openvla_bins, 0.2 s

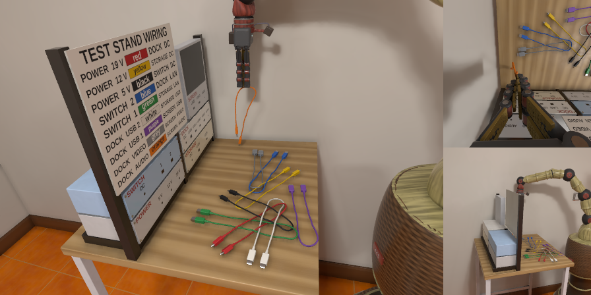R 77 -228 968, 4 87 49, -22 49 -84, 0. Base. Camera 549, -10 -87 -48

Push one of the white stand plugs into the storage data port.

137 114 123 128 134 131 0 128 128 128
